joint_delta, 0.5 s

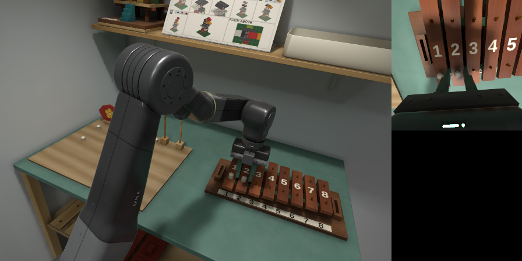R joints 17 34 74 0 73 -20, 545 -208 93, 0 0 -100, 4 -100 0, 31. Torso joints 264. Base. Camera -81 -255 606, 80 30 -51, 40 -91 9

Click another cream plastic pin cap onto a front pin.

R418453512504535586501
